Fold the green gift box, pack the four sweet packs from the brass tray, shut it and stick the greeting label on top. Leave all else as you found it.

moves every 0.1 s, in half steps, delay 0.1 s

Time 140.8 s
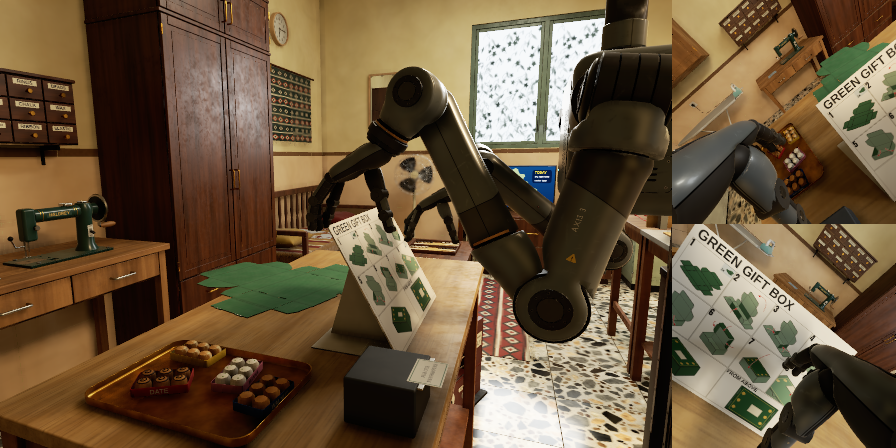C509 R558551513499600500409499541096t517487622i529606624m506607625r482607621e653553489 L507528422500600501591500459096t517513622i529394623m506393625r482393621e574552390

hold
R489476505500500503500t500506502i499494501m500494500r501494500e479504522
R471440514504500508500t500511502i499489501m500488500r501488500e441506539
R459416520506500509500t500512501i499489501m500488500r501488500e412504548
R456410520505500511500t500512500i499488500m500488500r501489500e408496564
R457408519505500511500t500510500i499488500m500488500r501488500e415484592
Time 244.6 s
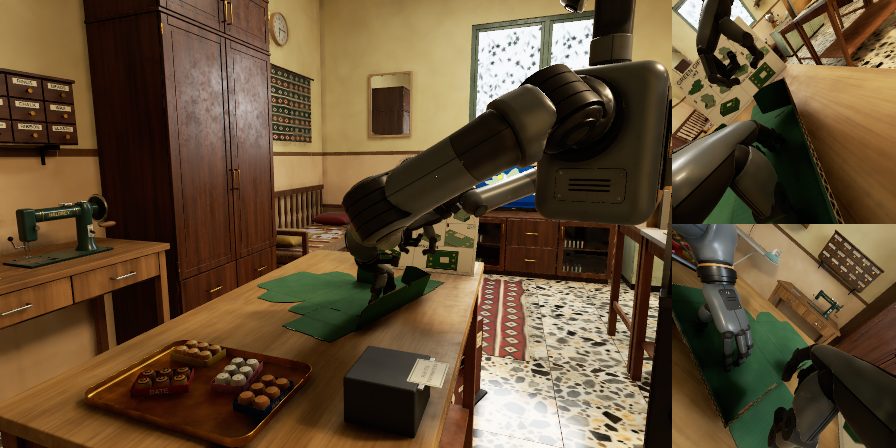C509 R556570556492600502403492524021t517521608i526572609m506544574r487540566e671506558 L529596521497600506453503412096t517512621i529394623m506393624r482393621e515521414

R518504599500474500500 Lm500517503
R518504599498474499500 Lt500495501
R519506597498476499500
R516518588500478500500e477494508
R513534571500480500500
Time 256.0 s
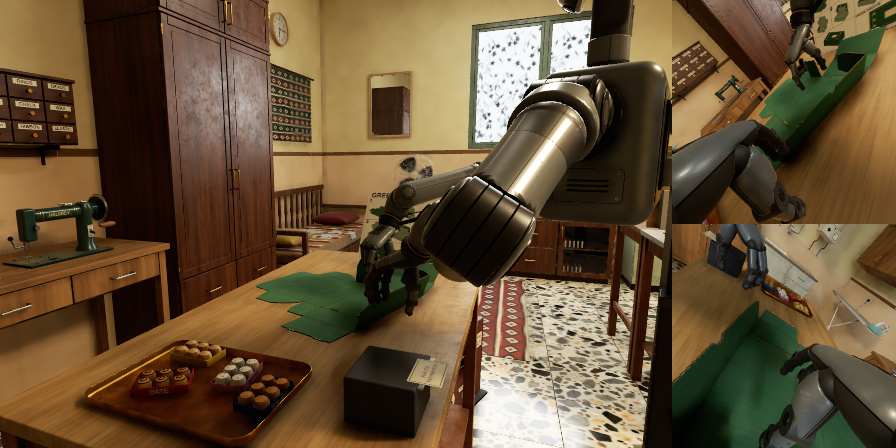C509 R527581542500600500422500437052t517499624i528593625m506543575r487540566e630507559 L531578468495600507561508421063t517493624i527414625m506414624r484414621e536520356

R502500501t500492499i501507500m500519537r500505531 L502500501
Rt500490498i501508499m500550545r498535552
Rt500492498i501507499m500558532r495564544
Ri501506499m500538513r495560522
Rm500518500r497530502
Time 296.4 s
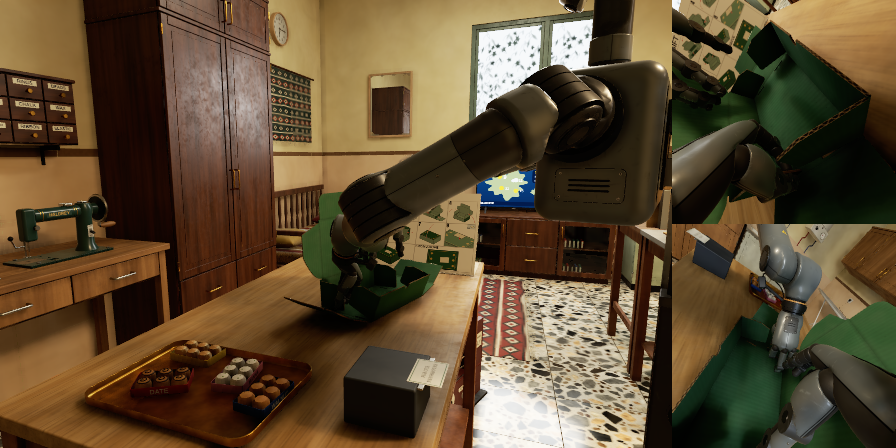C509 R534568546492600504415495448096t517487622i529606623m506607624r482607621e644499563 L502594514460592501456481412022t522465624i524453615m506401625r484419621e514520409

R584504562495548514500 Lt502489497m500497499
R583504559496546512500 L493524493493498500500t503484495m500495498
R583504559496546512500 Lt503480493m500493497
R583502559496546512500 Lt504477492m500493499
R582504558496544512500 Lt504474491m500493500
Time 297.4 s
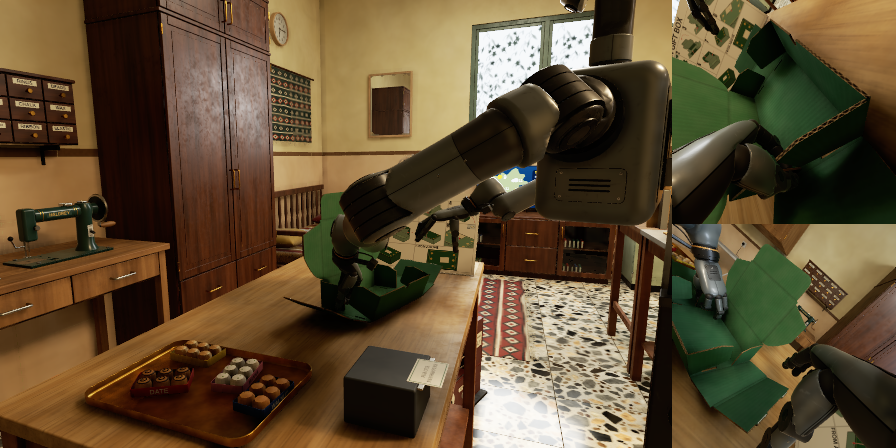C509 R578566576473596512409471528096t517487622i529606623m506607624r482607621e696498546 L502594514460591500456481412021t522463625i524451615m506399624r484419621e515520409

R519570521499522504500
R506574509500516503500
R499572504499512502500
R496566502499510502500
R496548502
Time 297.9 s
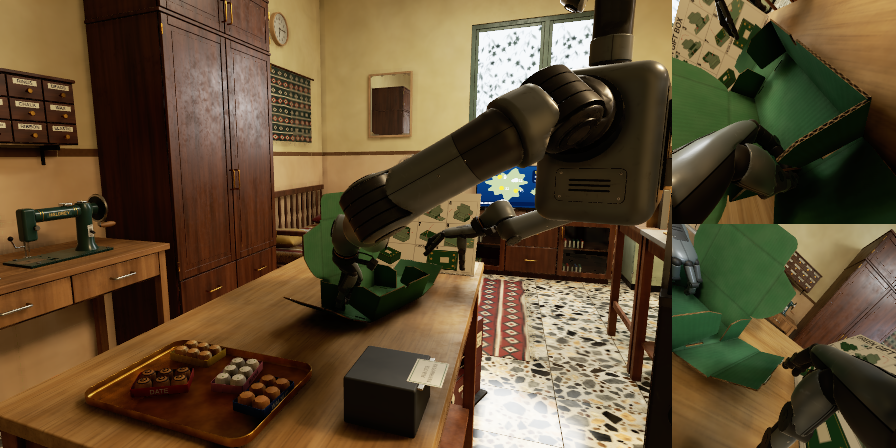C509 R584583580471594516417467546096t517487622i529606623m506607624r482607621e699521533 L502594514460591500457481412021t522463625i524451615m506400624r484419621e515520409

R499528502500504500500
R499512502
hold
hold
hold
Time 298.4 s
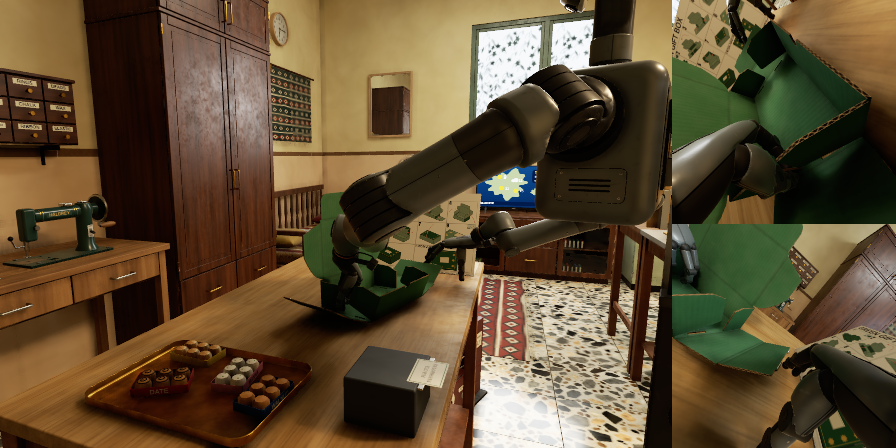C509 R584589580471594517419466548096t517487622i529606623m506607624r482607621e697528528 L502594514460591500457481412021t522463625i524451615m506400624r484419621e515520409

hold
hold
R496502502
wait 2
R495506494494502491500
R492508484490502486500
R480496476500502500500
R472484468510500517500e502548445
R472472468510500517500e504536453
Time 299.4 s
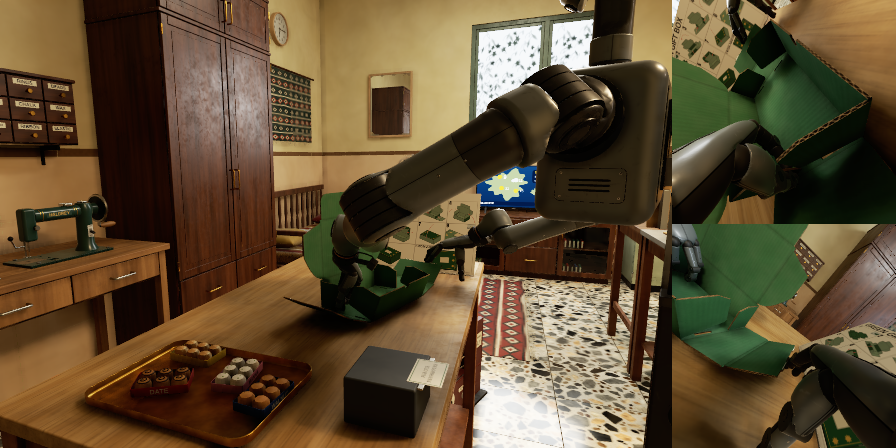C509 R582588576472595516420468550096t517487622i529606623m506607624r482607621e697530526 L502594515460591500457481412021t522463625i524451615m506401624r484419621e515520409

R472466470e501510488 L493522493
R468466470e495500507
R466470466e491502509
R462472461e485508507
R460472457i500499500e482514504
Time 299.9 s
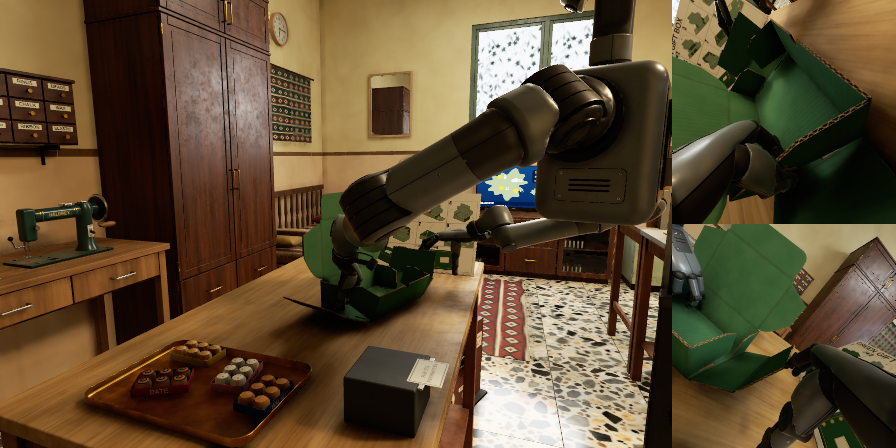C509 R575580568467592519422462549096t517487622i529606623m506607624r482607621e696531525 L502594514460591500456481412021t522462625i524450616m506400624r484419621e515520409

R456476454
R454482450502498501500
R449490447504498505500i500501500
R451500445504500508500
R451508448504500505500 L495522497
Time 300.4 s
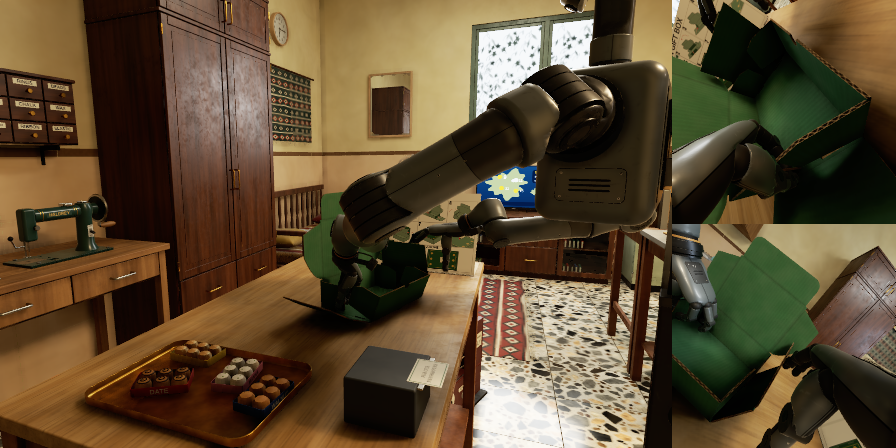C509 R564574555465592521422460548096t517487622i529606623m506607624r482607621e689539523 L502594514460591500456481412021t522462625i524450616m506399624r484419621e515520409

R453514449502500504500
R455516453498500499500e460528484
R460516459496500495500e461520499
R474510474496498495500e475510504
hold
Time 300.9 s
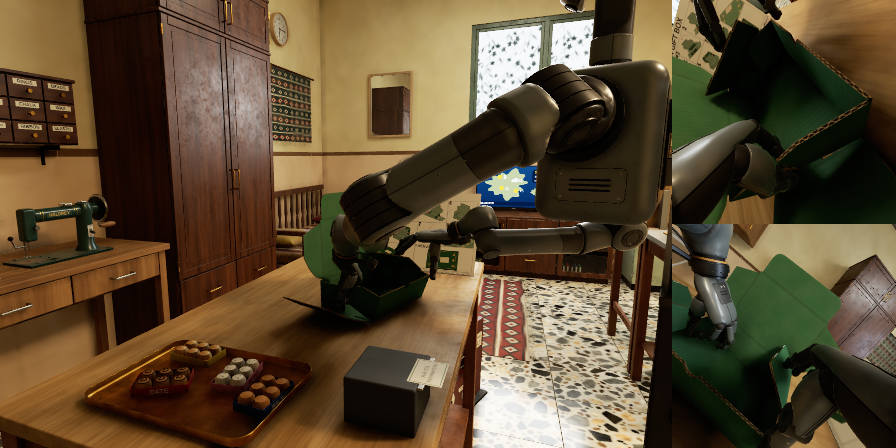C509 R553576541464591522423458548096t517487622i529606623m506607624r482607621e679548516 L502594514460591500456481412021t522462625i524450616m506400624r484419621e515520409

hold
R496504502
Rt500503501i500497501m500497500r500498500
R487506498498500496500t499508502i499491502m500491500r501492500
R479506495496500492500t499511501i499488501m500488500r501489500
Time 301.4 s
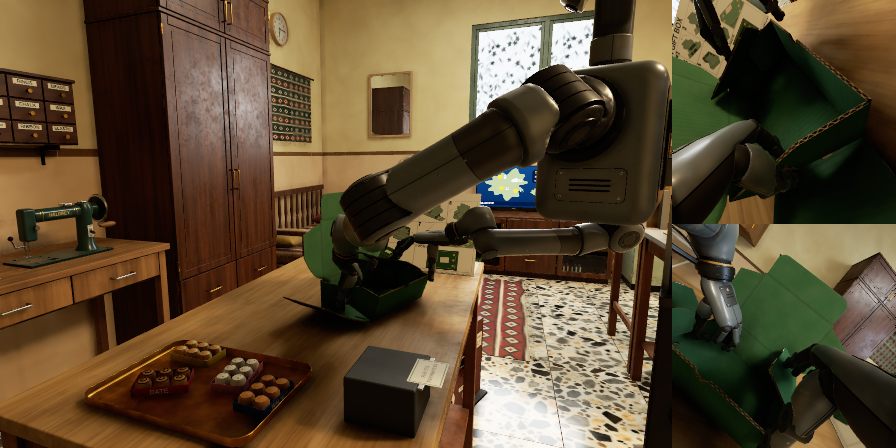C509 R552576540465591521423459548096t517488622i529606623m506605624r482605621e678549516 L502594514460591500456481412021t522462625i524450616m506400624r484419621e515520409

R480504498t500511501i499486501m500488500r501489500
R483502503t501500500i499487500m500489500r501489500 L495522494
R488504506502500497500t500502501i500499501m500501500r500496500
R488506506507502493500t500506501i500499501m500503500
R487510508513506489500t500512501i500498501m500503500r500501500
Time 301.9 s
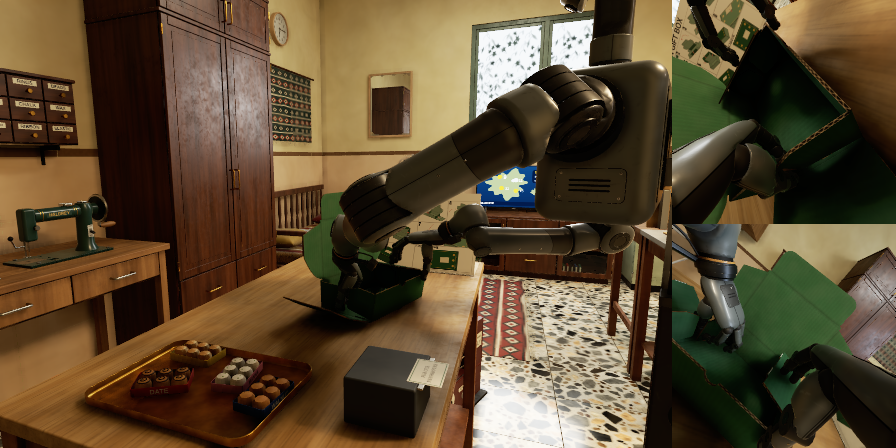C509 R548577539468592521421462549081t517496624i528594625m506592625r483591621e673550518 L502594514460591500456481412021t522462625i524450616m506400624r484419621e515520409

R485514507519510487500t500511501
R487522501527512482500t500509500i500495500m500497500r500498500
R491530499529514479500i500496500m500496500r500497500
R494530498525514471500t500502500i500497500m500497500r500496500
R493526503518512464500t501503500i500496500m500497500r500496500 L495522497
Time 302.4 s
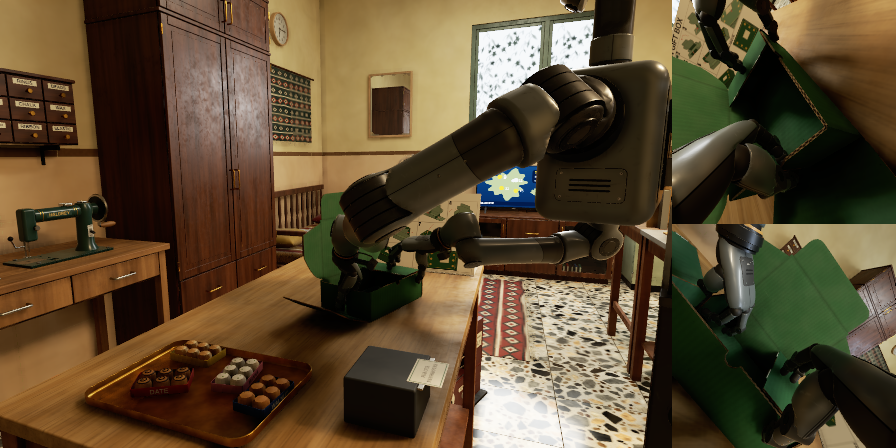C509 R547581540488589545420465549069t516506624i528592625m506591624r484589621e661554514 L502594514460591500456481412021t522462625i524450616m506399624r484419621e515520409

R493512507500506458500i500495500r500496500
R493496510480498456500t500503500m500498500
R492486511471490458500t500504500i500496500m500497500r500498500e439494520
R491486513470484459500t500505500i500496500m500497500r500498500
R491488516472476463500t500507500i500495500m500497500r500498500
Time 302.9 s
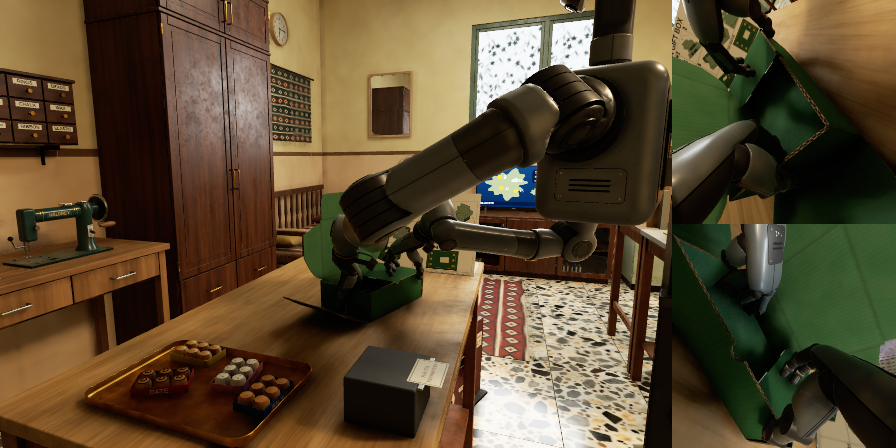C509 R547581541518592535413499548064t517507624i527588625m506588624r484585621e649554516 L502594514460591500456481412021t522462625i524450616m506400624r484419621e515520409

R492490519473468469500t500509499i500494500m500497500r500498500
R492492521475464473500t499507499m500497500r500498500
R494496523479462478500m500499500r500504500
R495500514486476488500t499492500i500503500m500502500
R497502508493492495500i500505500m500503500
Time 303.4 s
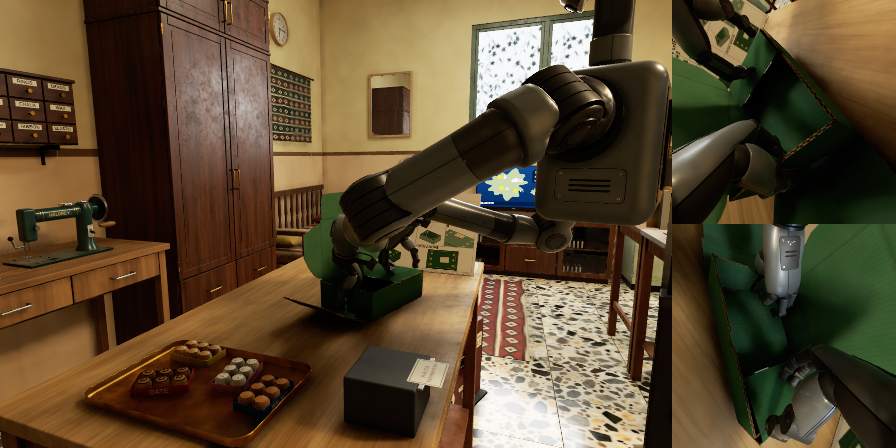C509 R546577544533591524406530517052t517515623i527583625m506584624r484584621e638550524 L502594514460591500457481412021t522462625i524450616m506400624r484419621e515520409

R498504503t500493500m500504500
Ri500504500
R496502502 L496504502500500500500
Rm500503501
Lt501495497m500501500
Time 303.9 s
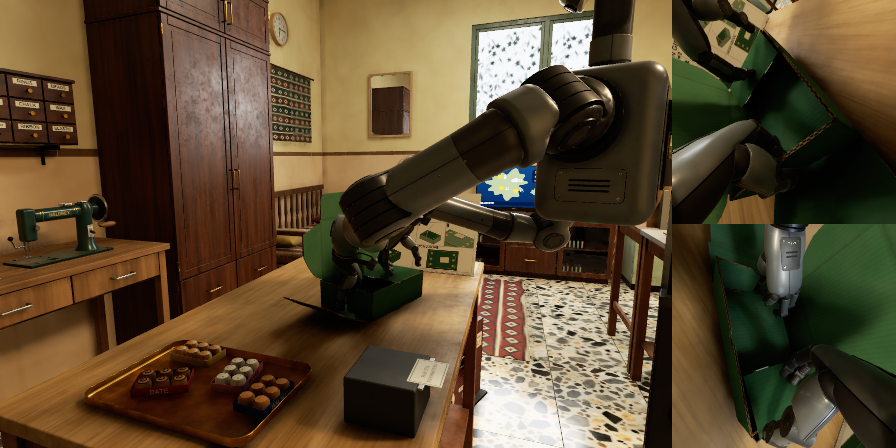C509 R546577545534591523406531516064t517507623i527588625m506587624r484587621e638549525 L502594515460592501457482412022t522462624i524450616m506397624r484419621e515520409

Lm500503500
Ri500499500 Lt500496497m500505500
Ri500498500 Lt501489496m500505500
R502506501 L501510496496500499500t503482494m500502500
R503508500501500498500 L501516491494500498500t504477492m500499500
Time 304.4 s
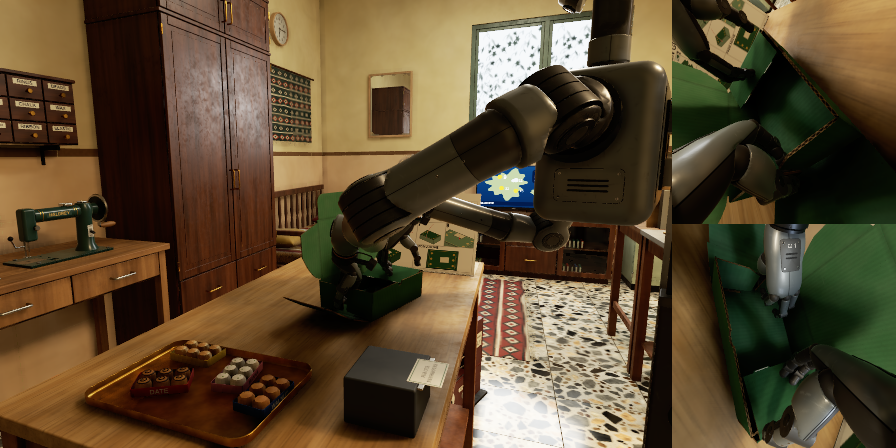C509 R545577545534591523406530516064t517507623i527588625m506587625r484587621e638549525 L501594515460591500456481412022t521467624i524454614m506402624r484419621e515520409

R504508501m500501500 L503518490494500498500
R503508500 L503518490494500498500m500496501
Lm500495501
Lm500495501
Rt500502500i500499500r500499500 Lt503480493i499510494m500494501
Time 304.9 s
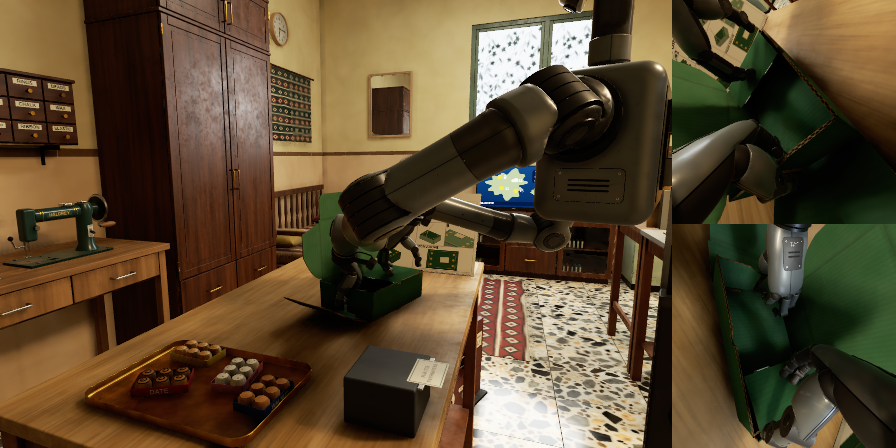C509 R546578545533591524406530516065t517507623i527587625m506589624r484587621e638549525 L502594514460592499456480412021t522465624i524452615m506401624r484419621e514520409

R497504510494484498500r500497500 L502518494m500494501
R491504523488464496500t500506500i500498500m500498500 Lm500493501
R485504531484454498500t500510500i500495500m500498500
R483506534481450499500t501512500i499493500m500498500
R483506534480450501500t500498500i500499500m500499501
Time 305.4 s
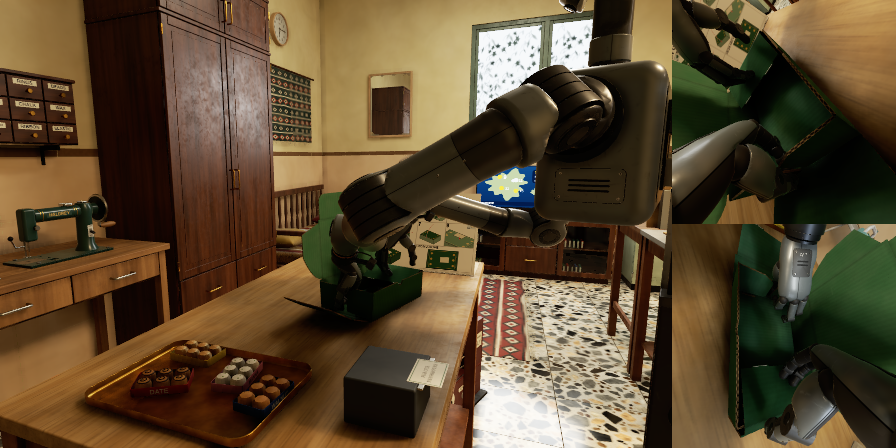C509 R544578549528593524406532488053t517514623i527583625m506584624r484584621e638547529 L502594514460592500456481412021t521464624i524452615m506401625r484419621e514520409

R484510530479452505500
R486514527476456510500
R487518525472458515500m500503501
R488522521475460521500
R486524517478462528500m500504501
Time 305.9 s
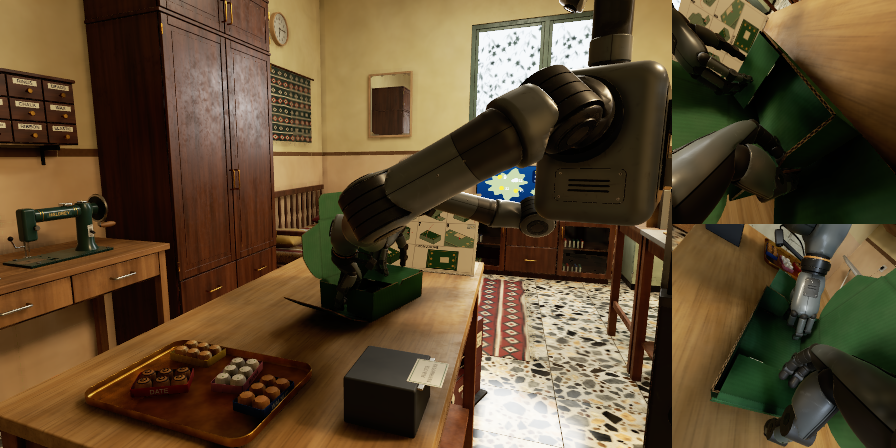C509 R539580554511599513418516445056t517511623i527584625m506582624r484584621e635542536 L502594514460592500456481412021t521464624i524452615m506401625r484419621e514520409

R487524511485466536500m500503501
R489524505493472541500m500502501
R494520501498482530500
R496512502501494513500m500499500
Rm500498499
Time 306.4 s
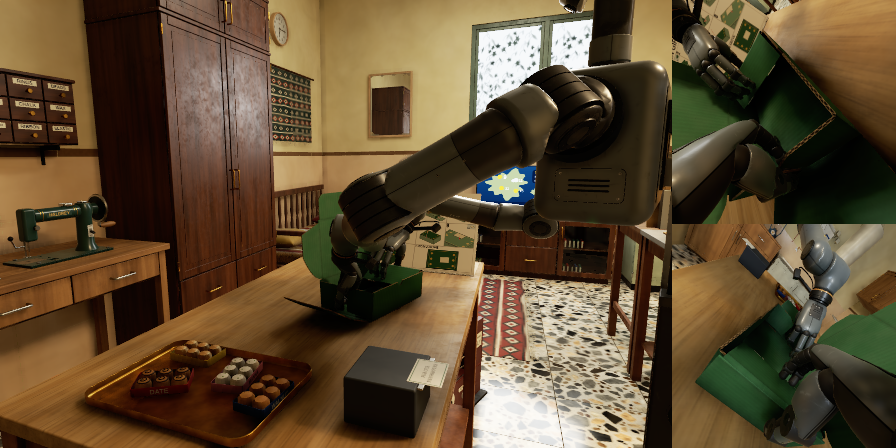C509 R536585555480598503434489425058t517510623i527584625m506586625r484584621e638543535 L502594514460592500456481412021t521464624i524452615m506401625r484419621e514520409

Ri500499500
Rt500501500i500499500r500499500
R500508503506500499500t500505500i500499500m500495500r500495500
R502514504511502498500i500500501
R503516507513502495500t500505500i500500501m500495500r500495500
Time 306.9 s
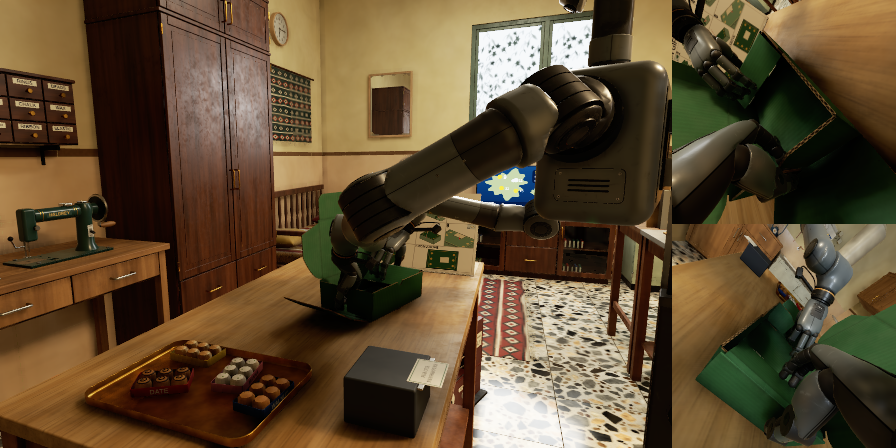C509 R536586556480598506434491425054t517513623i527584625m506582624r484581621e638543535 L502594514460592500456481412021t521464624i524452615m506401625r484419621e514520409

R503516507513502492500t500504500i500500499m500501500r500495500
R503516507509502494500t500504500i500503499r500495500
R503514507506502495500r500495500
R503514507t500503500r500495500
R503512507t500503500r500499500
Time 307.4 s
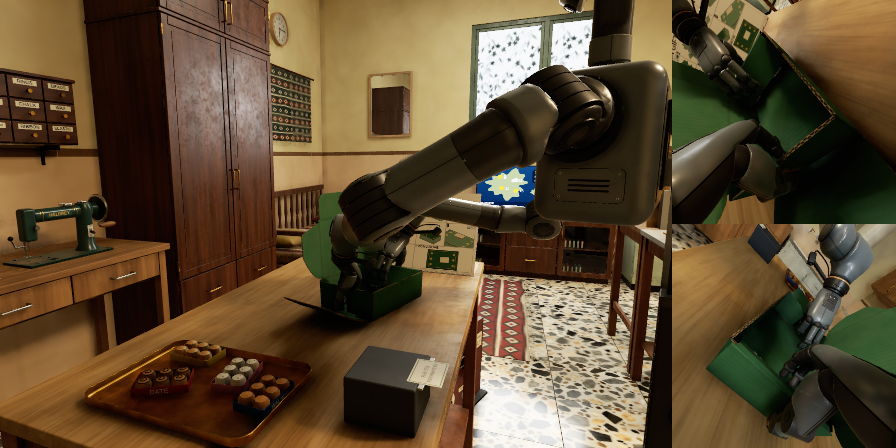C509 R537589557485598515433501426050t517518623i527587624m506583624r485575621e639544535 L502594514460592500456481412021t521464624i524452615m506401625r484419621e514520409

R504512508t500503500
R504510508t500503500
R504510508t500503500
R503508507
R503506507t500503500
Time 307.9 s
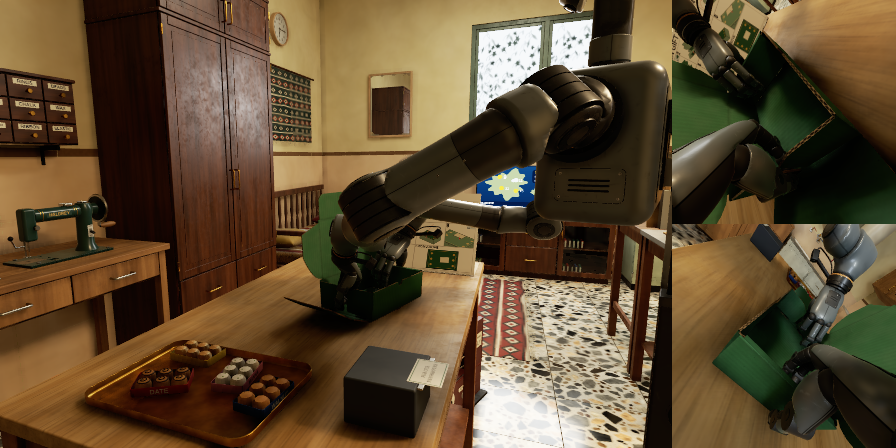C509 R538591559485598515433501426046t517522623i527587624m506583624r485576621e639544535 L502594514460592500456481412021t521464624i524452615m506401625r484419621e514520409

R503504507r500499500
Rt500502500
R501504506t500502500r500499500
Rt500502500
R501504506t500502500r500499500
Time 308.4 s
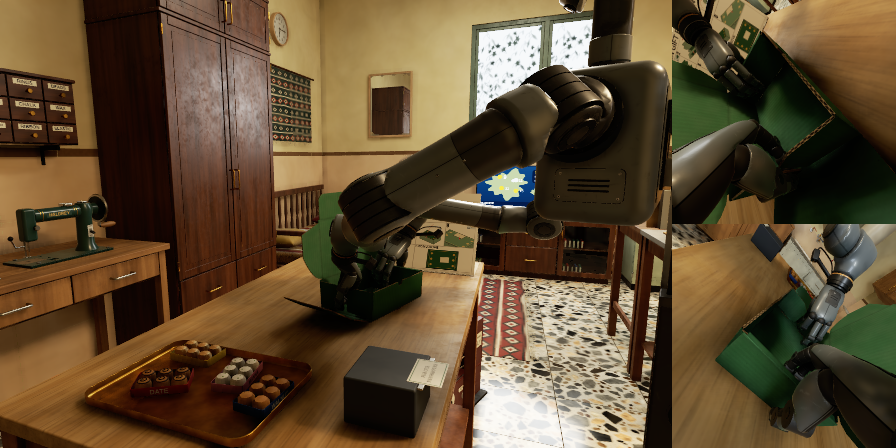C509 R539591559485598515433501426043t517526623i527587624m506583624r485577621e640543535 L502594514460592500456481412021t521464624i524452615m506401625r484419621e514520409

R501502506497500500500t500502500
Rt500502500r500499500
R501502506495500504500t500502500
R503502507493498507500t500502500r500499500
R503500507489498509500
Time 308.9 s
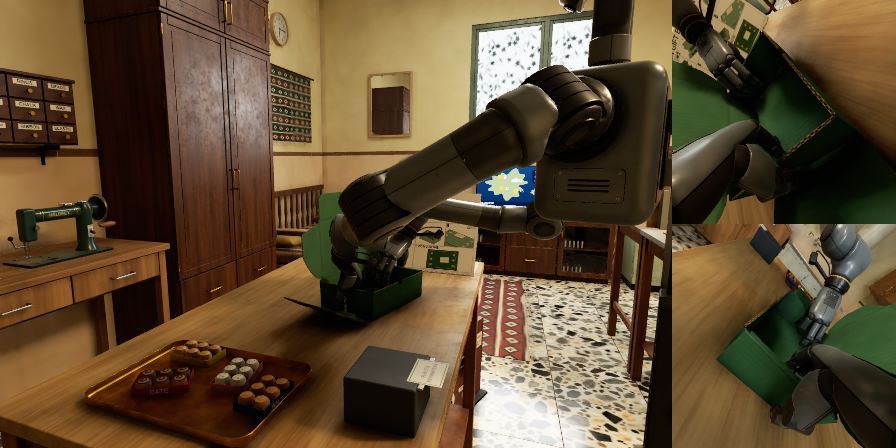C509 R539591560483598512433497426040t517529623i527587624m506583625r485579622e640543535 L502594514460592500456481412021t521464624i524452615m506401625r484419621e514520409

R503498507489498509500r500499499
R503498507490498510500t500504498i500494500m500497499r500498499
R503500507490498510500t502517494i499486500m500493499r500497499
R501500506493498507500t503528488i498480498m500489498r500495499
Rt503525489i499482498r500495499
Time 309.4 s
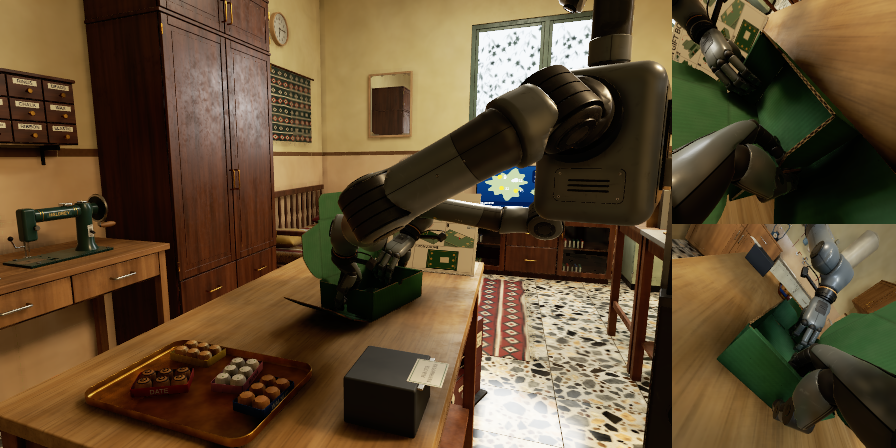C509 R540590560474597503436485425024t518539620i527580625m506580624r485579621e641544535 L502594514460592500456481412021t521464624i524452615m506401625r484419621e514520409

Rt502520491i499484497m500490498r500495500
Ri499483496m500490498
Rt503520490m500490498
Rt503521490i499483496m500490498r500495499
Rt503522490
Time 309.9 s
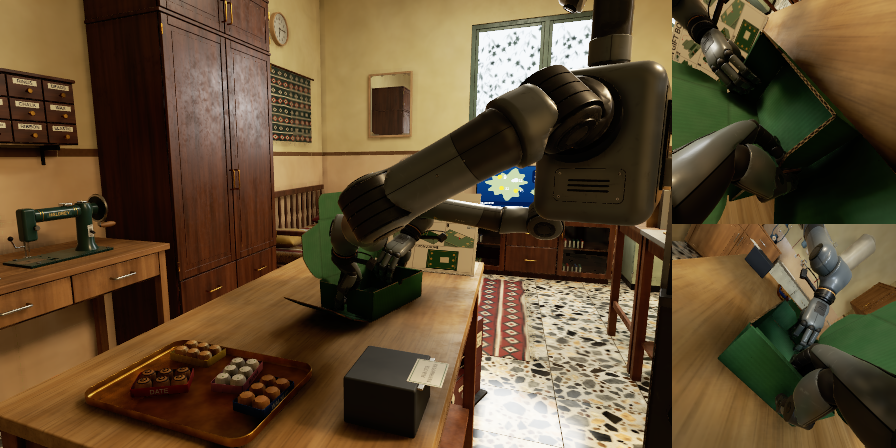C509 R540590561473596502436484425016t518543619i526576624m506576624r485575621e641544535 L502594514460592500456481412021t521464624i524452615m506401625r484419621e514520409

R500500500
hold
R500500500t504523488i499483496m500490497
hold
hold
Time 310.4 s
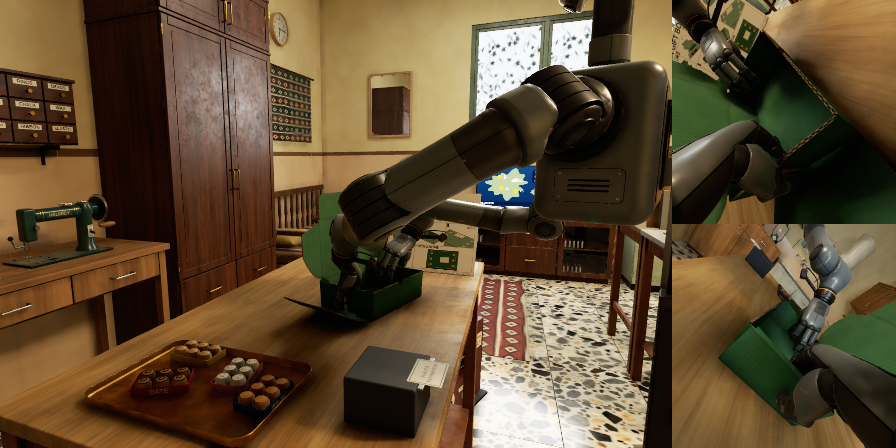C509 R540590561473596502436484425012t518545620i526572624m506573623r485573620e641544535 L502594514460592500456481412021t521464624i524452615m506402625r484419621e514520409

R498500499496500502500
R498498499494498505500t504523488i499487497m500492499r500497500
R498498499493498507500r500497500
R497498500494498505500i499487497r500497500
R497500498495498504500t504523488i499487497m500492498r500496500
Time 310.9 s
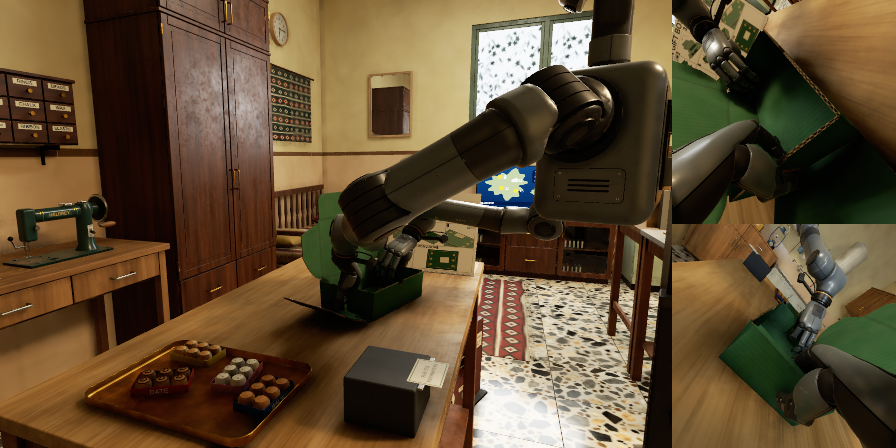C509 R540590561470595498437479425007t518547619i526570624m506571624r485572620e642544535 L502594514460592500456481412021t521464624i524452615m506402625r484419621e514520409

R497498498m500492498
Ri499488497m500492498r500496499
Rt504522488r500495499
hold
Rt504523488
R495500497502502501500
R496502495518504503500t504523487
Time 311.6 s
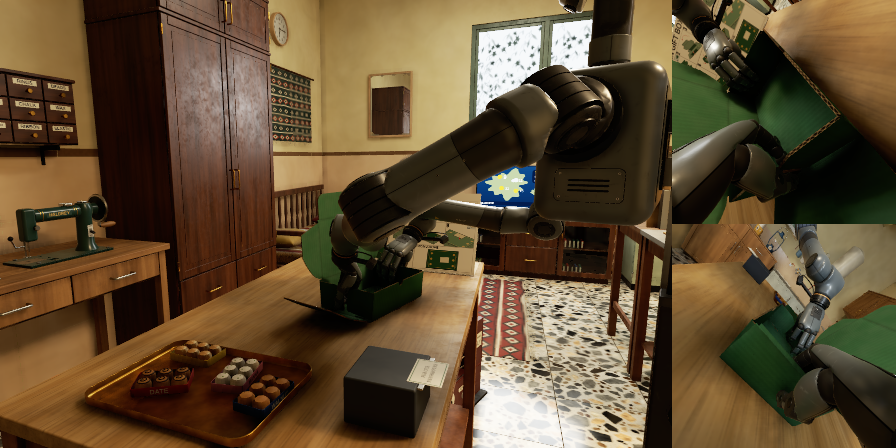C509 R541590561469595497438478425003t518548620i525567624m506569624r485570621e641544535 L502594514460592500456481412021t521464624i524452615m506402625r484419621e514520409

R497504490531506508500
R497506490534506514500m500492497
R499508492531504519500
R500510493529504521500
R500512493528504522500
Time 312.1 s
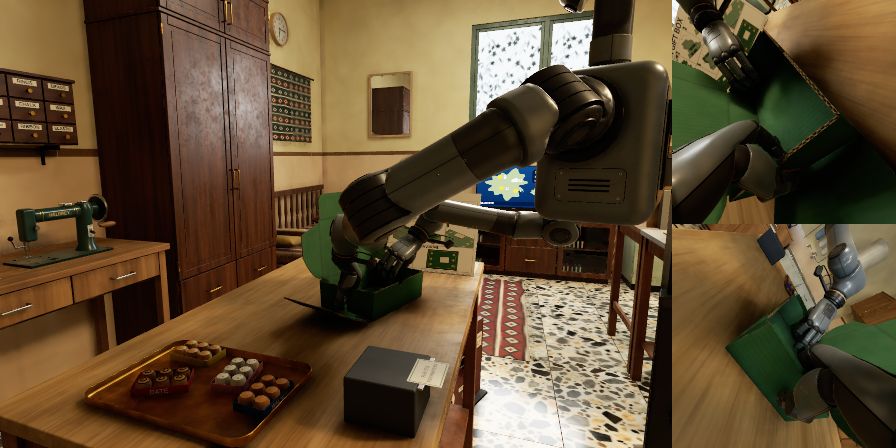C509 R541590561461590520436489424003t517548620i525567624m506569624r485570621e650548530 L502594514460592500456481412021t521464624i524452615m506402625r484419621e514520409

R500512493528506522500
R499514494528506522500e532522452
R499516494528504522500
R498518496524504522500
R498522496515502513500
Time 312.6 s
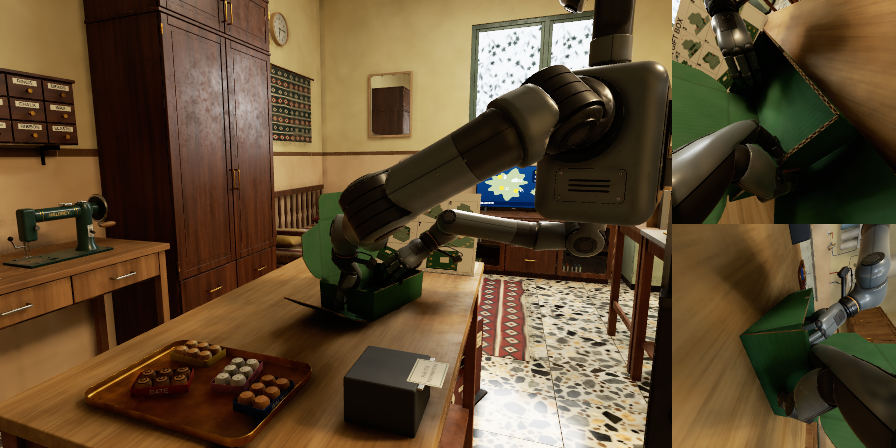C509 R541591561446572543434495425003t516548620i525567624m506569624r485570621e660552520 L502594514460592500456481412021t521464624i524452615m506402625r484419621e514520409

R500528497t504523487i499487496
R498534499
R500538500r500496499
R500538500
hold
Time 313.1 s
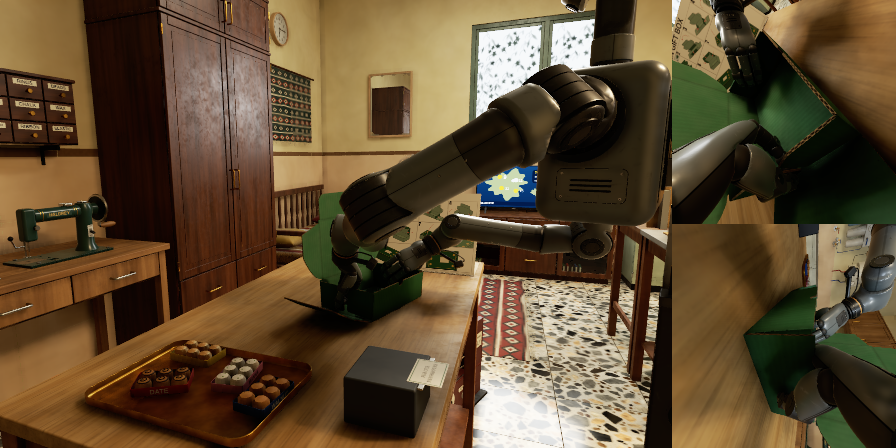C509 R541591561444568547433496426004t516547620i525567623m506568624r485570621e661553517 L502594514460592500456481412021t521464624i524452615m506401625r484419621e514520409

hold
hold
Rt505518491i499491498m500494498
R500538500t504511495i500495499m500496499r500498500
Rt503506498i500498500m500498500
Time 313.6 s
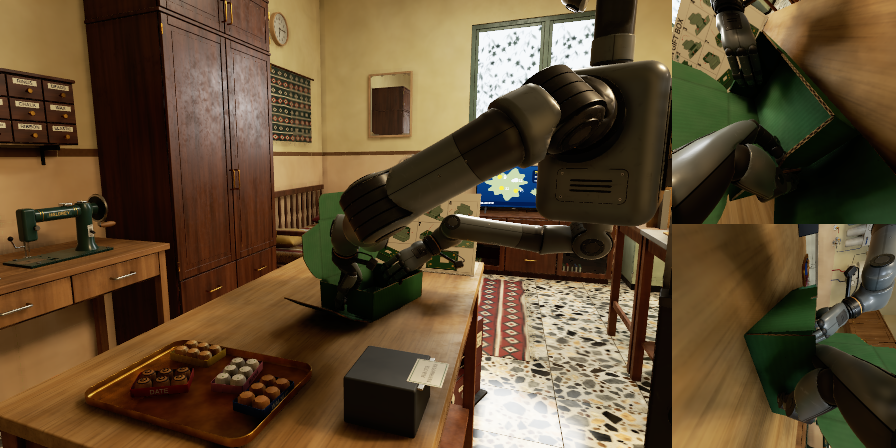C509 R541591561444568547433496426004t515547620i525567623m506568624r485570621e661553517 L502594514460592500456481412021t521464624i524452615m506401625r484419621e514520409

R500538500t502504499i500501500m500499500r500499500
R499540502t502502500i500502500
Rt502501500i500502500m500501500
Rt502501500i500503501
R502540504t501500500
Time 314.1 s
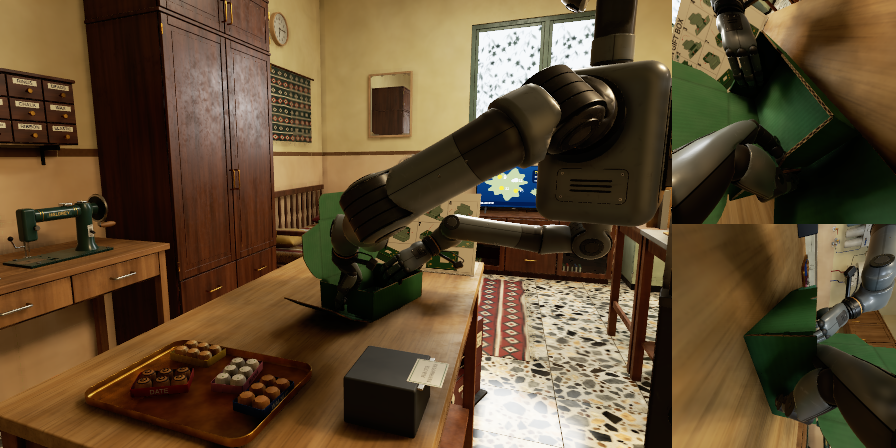C509 R541592560444568547433496426009t516543622i526568624m506568624r485569621e660553518 L502594514460592500456481412021t521464624i524452615m506401625r484419621e514520409

Rt501501500
hold
R502538504508498506500t501501500
hold
hold
hold
hold
R504538505
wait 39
R504534505
R503520507507496505500
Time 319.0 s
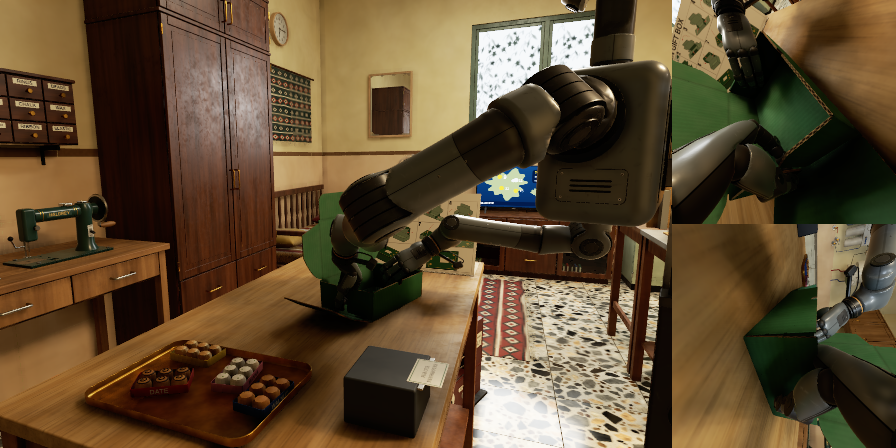C509 R541592560444569547433496426012t517541623i526570625m506569624r485569621e660553517 L502594514460592500456481412021t521464624i524452615m506401625r484419621e514520409

R504506508504496501500
R501500508497496493500
R497498508487498484500
R494498505481500474500
R492498504479502471500m500499500
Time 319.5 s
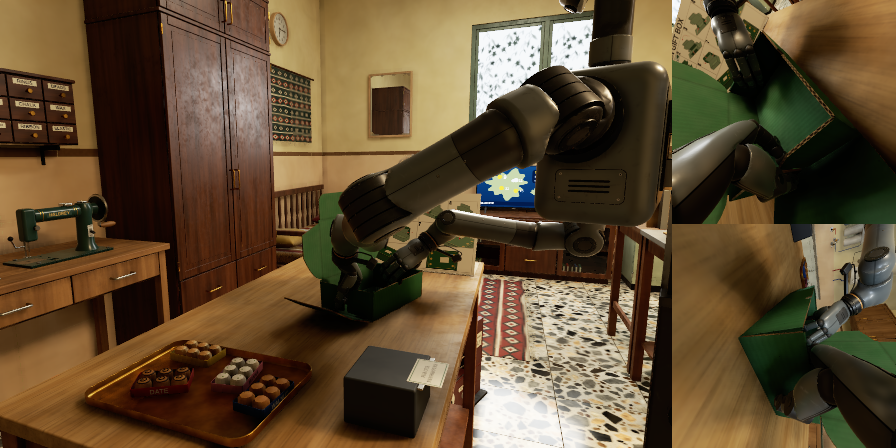C509 R541591561452578541433497426011t517543622i526570625m506569624r485569621e658552521 L502594514460592500456481412021t521464624i524452615m506401625r484419621e514520409

R494498505479502471500e453486528
R494498505481502472500
R495500504488502482500
R496502502496500492500
hold
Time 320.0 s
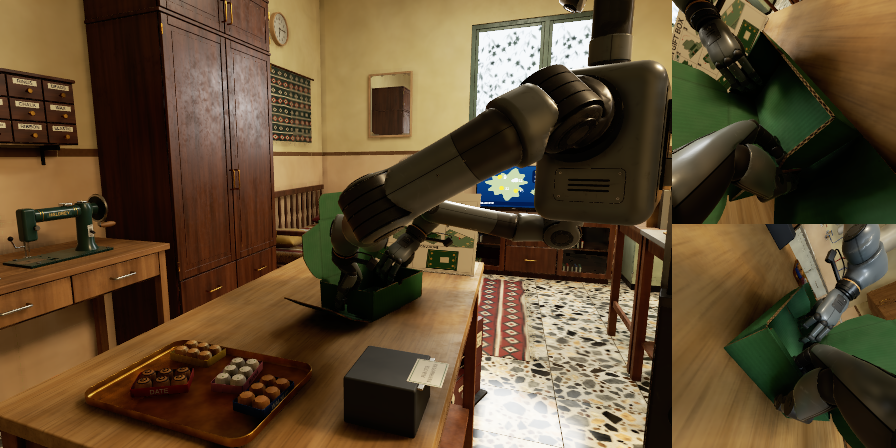C509 R540591561471591529432501427010t517543623i526570625m506569624r485569621e648549528 L502594514460592500456481412021t521464624i524452615m506402625r484419621e514520409

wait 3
R499504502
R498506503
hold
hold
R499504502
hold
Rt501508497i500496499m500497499r500499500
R499502502499500502500t502519491i499489497m500494498r500497499
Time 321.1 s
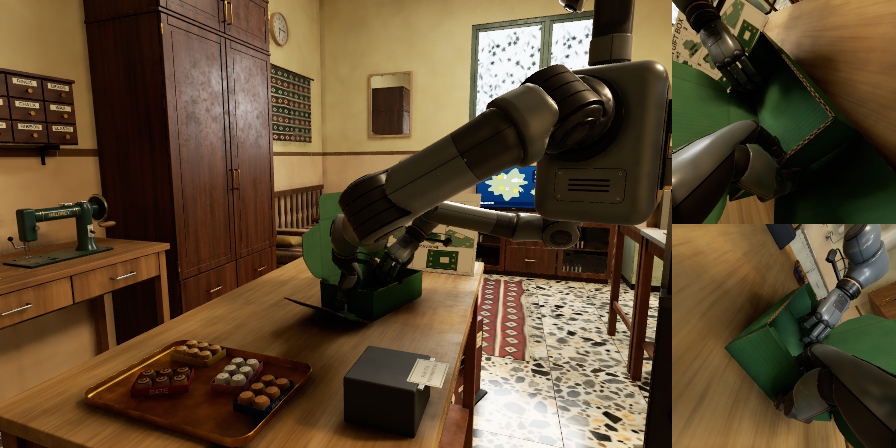C509 R540591561471591529432502426010t517543623i526570625m506569624r485569621e648548528 L502594514460592500456481412021t521464624i524452615m506402625r484419621e514520409

R499502502496498502500t504529484i499483495m500491497r500495499
R499500502494496505500m500491497
R498500503493496507500m500491497
R499500502489494509500r500495499
R500498503487492511500
